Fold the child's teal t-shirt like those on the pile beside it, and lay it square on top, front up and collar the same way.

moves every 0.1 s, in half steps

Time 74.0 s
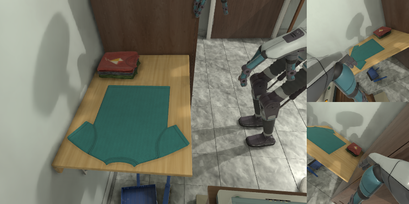C546 R565608509500600500400500502119t521486652i530630654m506630655e582594616 L580603372501600501600499498119t521514652i530370654m506370654e692619351

hold
hold
R501504499501496499500
R504510493501490496500e504512499
R507516490504484493500e507522496
R510522487504478490500e510532493
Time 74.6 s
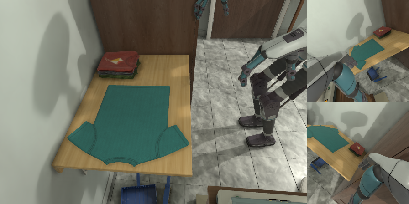C546 R566610508503600502400503494119t521486652i530630654m506630655e583596616 L580603372501600501600499498119t521514652i530370654m506370654e692619351

R513528485506472489500e513536493
R516534479506466489500e517544492
R519536476504460487500e521548490
R520540475504454487500e527556490
R520542475503452489500e531562489
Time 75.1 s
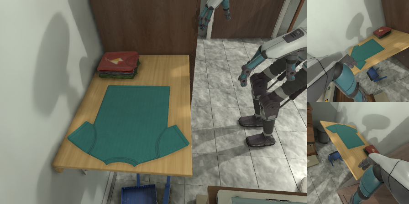C546 R571619502511599510409514462119t521486652i530630654m506630655e587607613 L580603372501600501600499498119t521514652i530370654m506370654e692619351

R521542473500448489500e534562489
R521544473499448490500e540564489
R520544475496446493500e543566489
R519542473493446496500e545564486
R519542473492448497500e547564488
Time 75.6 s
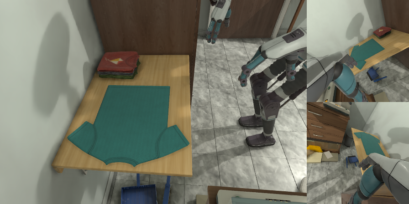C546 R576630496512598514437519425119t521486652i530630654m506630655e597623610 L580603372501600501600499498119t521514652i530370654m506370654e692619351

R514538475489450500500e548558486
R514538478489454503500e550556488
R513536479487458504500e548552489
R509530480487462504500e545546489
R507530482489466506500e543540489
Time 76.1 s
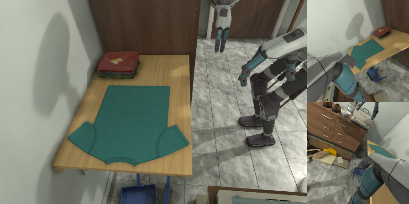C546 R579639490506600507470509405119t521486652i530630654m506630655e608636606 L580603372501600501600499498119t521514652i530370654m506370654e692619351

R506524483487472507500e538534490
R506522486490478507500e534528495
R503516492491484506500e526522495
R501512493493488504500e520516495
R501508496496492501500e513512496
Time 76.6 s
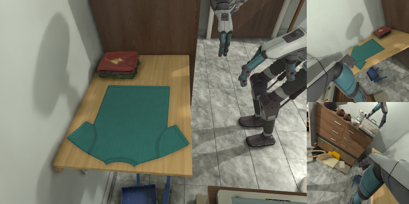C546 R580643487500600500486500401119t521486652i530630654m506630655e616643605 L580603372501600501600499498119t521514652i530370654m506370654e692619351

hold
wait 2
L499502501
L497510508500504500500
L493526527499514499500
L487548549497524497500
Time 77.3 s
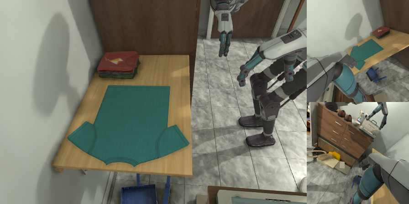C546 R580643487500600500486500401119t521486652i530630654m506630655e616643604 L580606375501600500600499495119t521514652i530370654m506370654e692620352

L484570572496534496500e500514508
L485586590497542497500e500520514
L491594607499548499500e503524517
L498596617500552500500e503522517
L506594620504550501500
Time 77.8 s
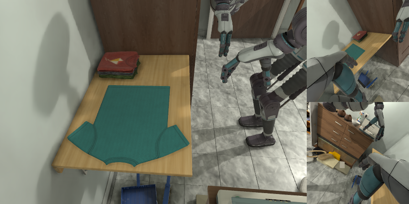C546 R580643487500600500486500401119t521486652i530630654m506630655e616643604 L577626397503600496591496459119t521514652i530370654m506370654e692623354

L513586616506546503500
L517572603506540503500
L519554582506532503500
L515536555506522503500
L508518528
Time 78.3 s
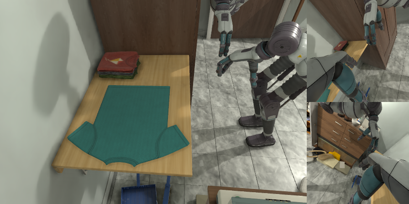C546 R580643487500600500486500401119t521486652i530630654m506630655e616643604 L580643420500600498574499433119t521514652i530370654m506370654e693627357

hold
L500500503503500500500
L500500500
hold
hold
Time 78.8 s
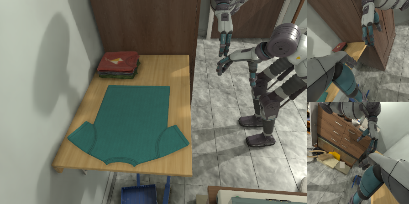C546 R580643487500600500486500401119t521486652i530630654m506630655e616643604 L580643422500600500573500432119t521514652i530370654m506370654e693628358

Le497524520
Le494552545
Le490568561
R500500500 Le487564564
Le484562563
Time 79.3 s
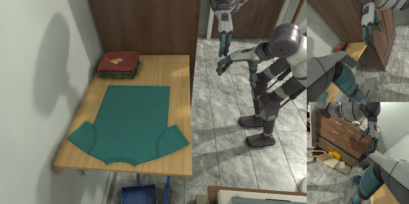C546 R580643487500600500486500401119t521486652i530630654m506630655e616643604 L580643422500600501573501432119t521514652i530370654m506370654e692639369

L500500500e481558566
Le478556569
Le475552569
Le473550569
L500502500e471548570
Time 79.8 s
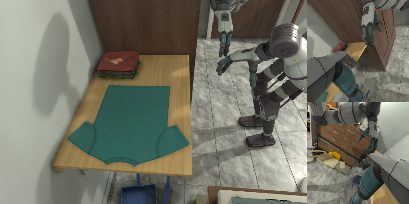C546 R580644487500600500486500401119t521486652i530630654m506630655e617643604 L580643422500600501573501432119t521514652i530370654m506370654e687653386

Le470544572
Le471534562
hold
hold
hold
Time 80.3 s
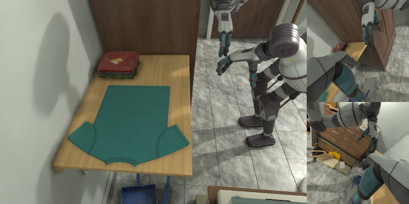C546 R580643487500600500486500401119t521486652i530630654m506630655e616643604 L580644422500600500573500432119t521514652i530370654m506370654e682660398

Re506508492
Re521528470
Re536546451
Re543552438
Re543550433
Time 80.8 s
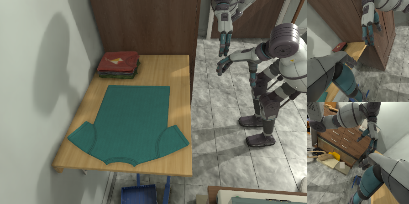C546 R580643487500600499486499401119t521486652i530630654m506630655e623651597 L580644422500600500573500432119t521514652i530370654m506370654e682660398

R499500499501500501500e543548427
Re542544425
R500500500e540540424
Re526526446
hold
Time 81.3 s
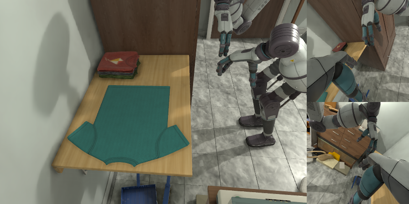C546 R580644487500600499486499401119t521486652i530630654m506630655e633661580 L580644422500600500573500432119t521514652i530370654m506370654e682660397

hold
hold
L500500500
hold
hold
B502503499
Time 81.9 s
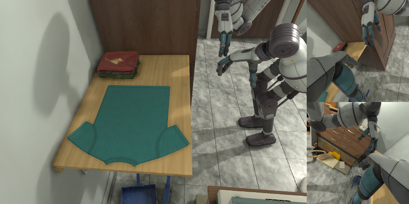C546 R580643487500600500486500401119t521486652i530630654m506630655e633661579 L580643422500600500573500432119t521514652i530370654m506370654e682660397

B505507498
B508511497
B511516496
B514520494
B517525493
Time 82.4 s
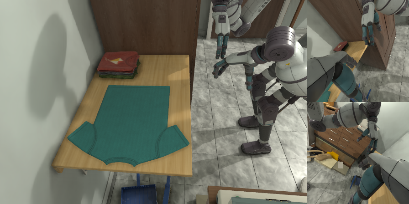C546 R574643481500600500485500401119t521486652i530630654m506630655e630661574 L574643416500600500572500431119t521514652i530370654m506370654e676660392

B520528492
B522531491
B524534490
B526536489
B527538488
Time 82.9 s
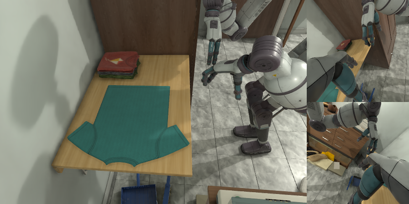C546 R561643469500600500482500402119t521486652i530630654m506630655e620661560 L559643404500600500570500428119t521514652i530370654m506370654e661660376

B528540488
B529541488
B529541488
B529540488
B528539489
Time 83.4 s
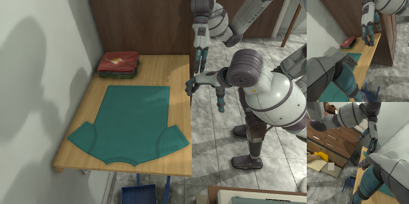C546 R545643455500600500477500403119t521486652i530630654m506630655e608661544 L540644390500600500567500426119t521514652i530370654m506370654e641660358

B527538489
B525537489
B524534490
B522531491
B520528492
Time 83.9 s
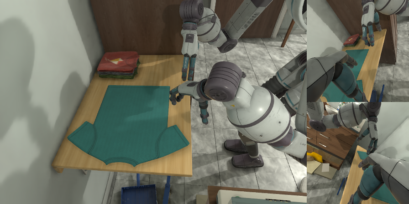C546 R531644443500600500474500403119t521486652i530630654m506630655e596661529 L523644378500600500564500423119t521514652i530370654m506370654e622660343

B517524493
B514520494
B511516495
B508512496
B505507498
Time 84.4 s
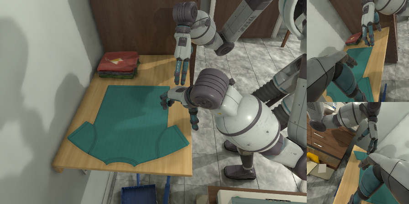C546 R523644437500600500472500404119t521486652i530630654m506630655e590661521 L515644373500600500563500422119t521514652i530370654m506370654e612660334

hold
hold
hold
hold
hold
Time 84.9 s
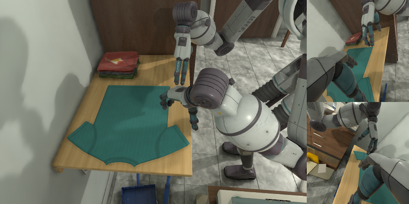C546 R524643437500600500472500404119t521486652i530630654m506630655e590661521 L515643373500600500563500422119t521514652i530370654m506370654e612660334

R494504500500502500500t500501500i500499500m500499500 L500504497500496500500t500499500i500501500m500501500e509496492
R492508500500506500500t500504501i500496501m500495500 L499508496500494500500t500496501i500504501m500505500e519490482
R487512501500508500500t500507501i500493501m500492500 L500512494500492500500t500493501i500507501m500508500e524488476
R487514501500508500500t500509501i500491501m500490500 L500514494500490500500t500491501i500509501m500510500e526490480
R484516501500508500500t500511500i500490500m500489500 L501516493500488500500t500489500i500510500m500511500e527498493
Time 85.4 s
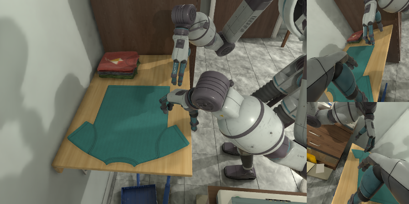C546 R521646437500600500467500406105t522495653i530620655m506621654e591662521 L515646371500600500568500426105t522505653i530380655m506379654e616658330

R484516501500510500500t500511500i500490500m500489500 L499516493500486500500t500489500i500510500m500511500
R482518501500510500500t500511500i500490500m500489500 L500518492500486500500t500489500i500510500m500511500
R480520503500512500500t500511500i500489500m500489500 L500520492500486500500t500489500i500511500m500511500
R479520501501512501500t500511500i500489500m500489500 L500518492500486503500t500489500i500511500m500511500
R482518501501512501500t500511500i500490500m500489500 L500518492499486501500t500489500i500510500m500511500
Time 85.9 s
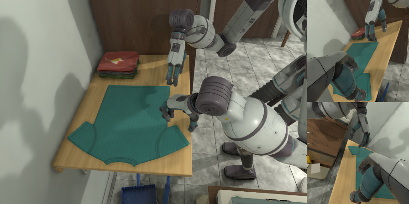C546 R516651438501600501458501409071t522512653i530603655m506603654e593663520 L515651369500600500576500435071t522488653i530397655m506397654e621659333

R489512500t500511500i500490500m500489500 L501512493500490500500t500489500i500510500m500511500
Rt500510500i500489500m500489500 Lt500490500i500511500m500511500
R500500500499500501500t500509500i500489500m500489500 Lt500491500i500511500m500511500
R500500500t500509500i500494500m500495500 Lt500491500i500506500m500505500
Rt500508500i500494500m500495500 Lt500492500i500506500m500505500
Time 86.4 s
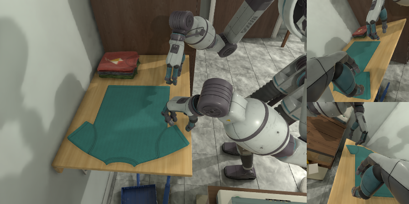C546 R515652438500600500456500410043t522525653i530589655m506589655e594663520 L515652369500600500578500438043t522475653i530411655m506411654e624660334

Rt500501500m500498500 Lt500499500m500502500
R493506501500504500500i500498500m500499500 L499508499499494501500i500502500m500501500
R486514503500510500500t500501500i500498500m500498500 L500516494499488501500t500499500i500502500m500502500
R480520503500512500500t500505499i500495499 L501520493500484500500t500495499i500505499
R479520504500512500500t501514498i500490498m500496499 L503520492500482500500t501486498i500510498m500504499
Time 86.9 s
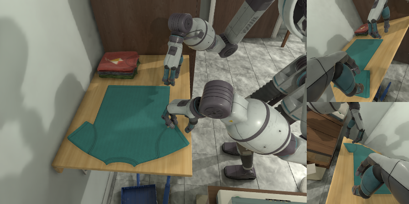C546 R512655438500600500451500413033t522530653i530583654m506586654e595663519 L515655368500600500583500444033t522470653i530417654m506414654e627661337

R479520501500512500500t500501500i500501500m500499500 L500522492500482500500t500499500i500499500m500501500
R479520501500514500500t500498501 L500522492499484501500i500496501
R480520500501512501500i500506501 L499520490500484500500t499505501
R480520503500512503500 L500518492500486500500e520508528
R482518501499512501500 L500518492500486500500e518508527
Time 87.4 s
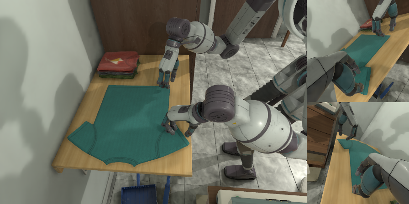C546 R507660438500600500442500419034t522531653i530585655m506585654e596664518 L515660365500600500590500456033t521469653i530415655m506415654e632662343

R482518501500512500500e501500507 L501518493499486501500e518506524
R483516500500510500500e493494518 L500516492499486501500e515506519
R483514503501508501500e491492525 L499514493499488501500e514504520
R487514501500506500500e497496514 L500514494500490500500
R490512501500506500500e501498504 L500512494500492500500
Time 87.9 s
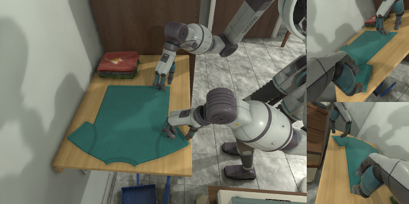C546 R503664439501600500436500423034t522531653i530585655m506585654e595663520 L515664364500600500594500466034t521469653i530415655m506415654e636664348

R493508499 L500508497500494500500
hold
hold
hold
R500502503 L500502500
R500510500 L500508500
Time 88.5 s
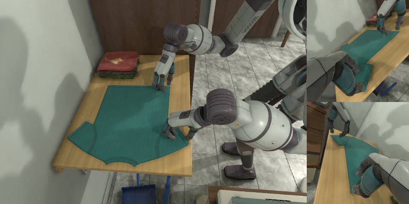C546 R502664439500600500435500424034t522531653i530585655m506585654e596663520 L515665363500600500595500468034t521469653i530415655m506415654e637664349

R500516500 L500516500
R500520500 L500520500
R500518500 L500516497
R500514500 L499510499
R500508500 L500506500
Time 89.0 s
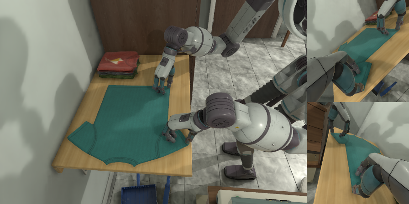C546 R502668439500600500435500424034t522531653i530585655m506585654e598664521 L515668363500600500595500468034t521469653i530415655m506415654e638664350

R500506500 L500506500
R500508500 L500506500
R500508500500502500500 L500506500
L500506500
R500508500500500500500m500501500 L500506500
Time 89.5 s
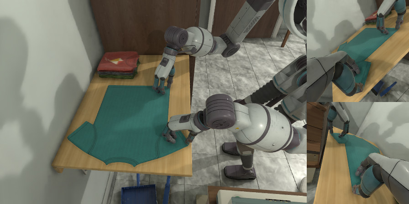C546 R502669439500600500434500425034t521531653i530585655m506585654e598664521 L515670363500600500595500468034t521469653i530415655m506415654e639663351

R500506500 L497508500
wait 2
Rt500499500 L500506500
Ri501499500 Li500499500m500499500
hold
Rm499501501
hold
Lt501501500
Rt500501500i500499500m500499500 Lt500499500i501501500
R499506499t500503500i499498500 L497506500t500498500
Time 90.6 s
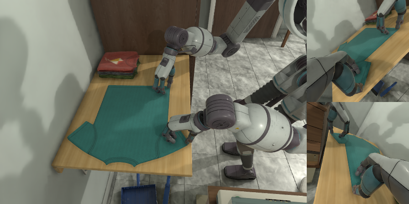C546 R502669439500600500435500424034t521531653i530585655m505585655e598664521 L515670363499600500595500468034t521469653i530415655m506415654e640663351

R497506497t501507499i499496499m501497499 Lt501493499i500505499m500502500
Rt501514497i499491498m501495499 L496506501t501486497i500509498m500504499
R497506497t502520495i500487497m501493498 L496506501t502478494i499514496m500507498
R497506497t502520494i500487496m500493498 L496504501t502478493i500514496m500508497
R497504497t502516495i500489497m500494498 L496504501i500511497m500507498
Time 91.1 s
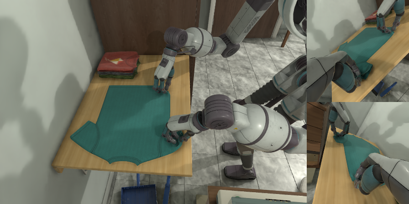C546 R502669438500600500435500424001t523553648i530571651m506577652e598664520 L514670363500600500595500468002t523448648i530428651m506423652e639664351

R497504497t501509497i500493498m500495499 L496504501t501492497i500507498m500505499
R497504497i500495499m500496500 L496504501t501492498m500504500
R497504497t500504499 L496504501t501491497i499508498m500503500
R496504496t501506499i500494499m500497501 L494504500t501490497i500509498m500503500
R496506496i500494499m500497500 L494506500t501489497i500510498m500503500
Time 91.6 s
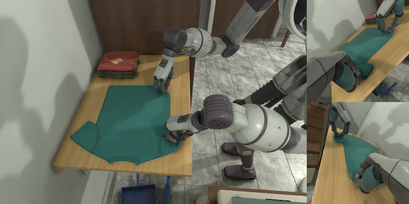C546 R501669437500600500435500424000t523555648i530569651m506572652e597664520 L513670364500600500595500468000t523448649i530429652m506428651e638664351

Rt501508498i500492498m500497500 L496506501t501488496i500511497m500503500
R497508497m500497500 L496506501t501487495i499511496m500503499
R496508496t501509497i499491498 L494506503t501486495i499512496m500503500
Rt501511496i499490497m500497499 L493506501t502485495i499513496
R497506497t502512495i499489496m500497499 Lm500502500
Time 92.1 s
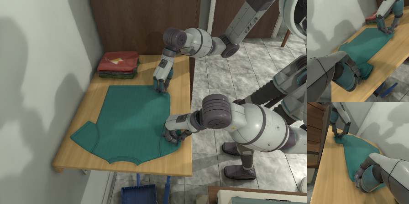C546 R501669436500600500435499424000t522554649i529567653m506567652e596664519 L512670364499600500595501468000t522448650i529429653m506432651e637664351

R497508497t502514494i500489495m500497499 L494508500t502484494i500514495m500502499
R494508497t502515494 L494508500t502483493i500515494m500503499
L496506501i500515495
Ri499488496
R499506499m500498500 L497506500t502482493
hold
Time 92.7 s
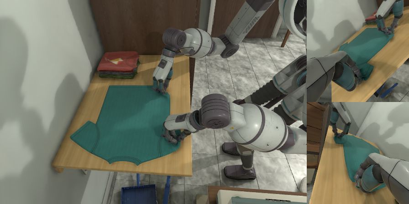C546 R500669436500600500435500424000t521555649i529567653m506565651e596664519 L511670364499600500595501468000t522448650i530430654m506435650e636664351

Rt503515494i500487495 Li499515494m500501500
Rt503516494m500498499
Lt502481492
Ri500487495 Li500516494
Rm500498499 L499506499
Rt503516493i499486494 Lm500501500
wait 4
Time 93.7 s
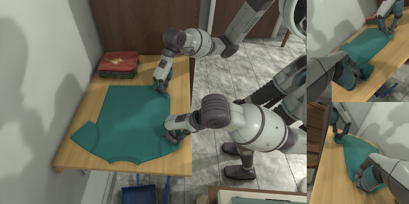C546 R500669436500600499435499424000t521555650i529567653m506563651e596664518 L511670364499600500595501468000t522448651i530431654m506436651e636664350

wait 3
R497504500500504500500 L499498501
R496498501500508500500 L497488500
R496492501501512499500 L494478500500498500500
R496486501501514499500 L494470500500496500500t503481493m500501500
R497482500501516501500e494500494 L496468501
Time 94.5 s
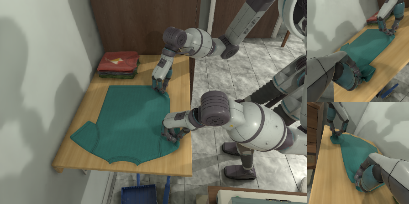C546 R499668436501600500429500429000t521556650i529567653m506564651e596664517 L510666364499600500595501469000t521448651i530430654m506436651e633665350

R497482503501516501500e490496507 L496470501500498497500
R497484503500514500500e486492514 L496472501500498497500t503480492i499518493m500502499
R496488501500510500500t500492503i501502501m500505503e484490515 L496478501
R497494500t500495503i501499501m500501503 L497488500
Rt500496503
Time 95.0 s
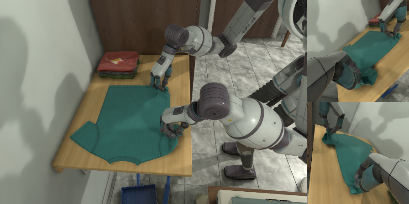C546 R498664436500600500423500437000t521551652i530569654m506566653e593663519 L509660365501600500596499471000t521447651i530430655m506437651e628665348

Ri500496500m500498501 Li499519493
R500500500t501504499i499496499m500499500 L500500500
Rt502515495i499490496m500496498
Rt503524490i499484493m500492496 Lt503479491
Rt502516494i500489496m500495498 Lm500502500
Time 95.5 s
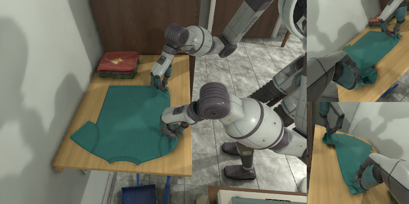C546 R498664436500600500423500437000t521553652i530566654m506563653e593663519 L509660364501600500596499470000t521447651i530430655m506437651e627665348

Rt501507497i500494498m500499500
Rt501499500i500499500m500502501
Rt500499500 Li499519492
Rt500499500i500499500
hold
hold
Rt501502499
hold
Ri500499499
Rt501502500
hold
hold
Rt501502500i500498500
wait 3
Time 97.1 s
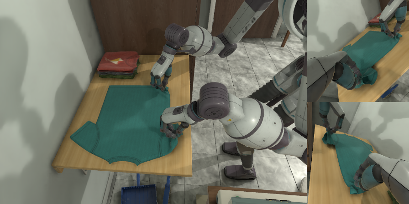C546 R498664436500600500423500437000t521551653i530566655m505564654e593663519 L509660364501600500596499470000t521447651i530430655m506438651e627665348

Ri499498499
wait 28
R501496499500504500500 L494490500500498500500
R504490499500510500500t501497500i500503500m500505501 L490480501500496500500
R506486497500514500500t500483501i500510500m500514501 L484470501500494500500
R504484499500516500500t501475501i500523501m500528501 L483468503500494500500
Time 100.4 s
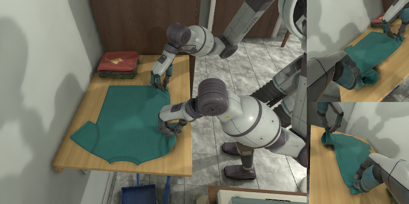C546 R499662436500600500418500442009t521543653i530572654m505573655e594664517 L507656365501600500596499473000t521447651i530430655m506438651e624665347

R506484497500516500500t500470500i500525500m501523500e497502491 L477464503501492501500
R507482496500518500500i500519500e493496501 L475464503501492501500
R510484496501520499500i500512499m500510499e486492511 L470464504500492500500
R510484496500522500500e487494504 L467466504500492500500
R511488492500522500500t500499500e487496504 L462470504500492500500
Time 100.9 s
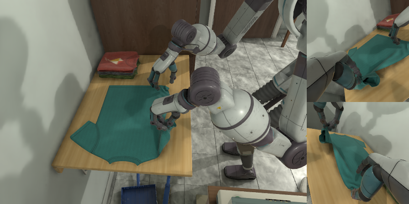C546 R501658435500600500410500457059t521518653i530598654m506597654e592663517 L500647365500600500598500480000t521447651i530430655m506438651e611665347

R513488490500522500500m500502500e486494506 L459474504500492500500
R513488490500524500500e486494500 L459478504500492500500
R514492489500524500500e487496498 L458484505500492500500
R514494489501522499500e486496497 L459486504499492501500
R513496490501520499500e486494497 L462486504499492501500
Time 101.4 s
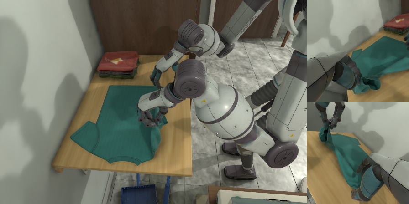C546 R505656433500600500403500476060t521518653i530598654m506598654e589662517 L489642366500600500599500487000t521447651i530430655m506438651e596664347

R513498490500516500500e487496498 L466490505500494500500
R511498492500514500500e489496500 L472492503500496500500
Re490496501 L483496503
L493496501500498503500
R500500500500500500500
